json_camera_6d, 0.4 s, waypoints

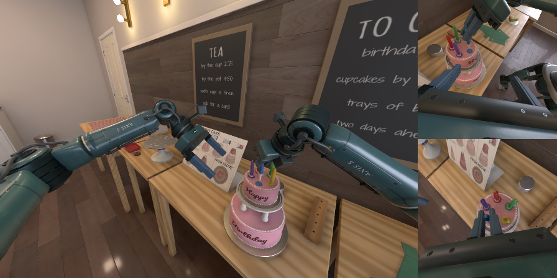R 171 78 453, -12 52 85, 98 -9 20, 11. L 23 67 414, 73 69 1, -34 38 -86, 110. Base. Camera 572, 0 -92 -40
{"right": {"position": [0.171, 0.078, 0.453], "rotation": [-0.176, -0.851, 0.495, 0.976, -0.088, 0.197], "gripper": 0.011}, "left": {"position": [0.023, 0.067, 0.414], "rotation": [0.597, -0.618, -0.512, -0.343, 0.380, -0.859], "gripper": 0.110}, "base": [0.000, 0.000, 0.000]}

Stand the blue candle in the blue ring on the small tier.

{"right": {"position": [0.171, 0.087, 0.456], "rotation": [-0.177, -0.861, 0.477, 0.977, -0.093, 0.195], "gripper": 0.000}, "left": {"position": [0.023, 0.067, 0.414], "rotation": [0.597, -0.618, -0.512, -0.343, 0.380, -0.859], "gripper": 0.110}, "base": [0.000, 0.000, 0.000]}
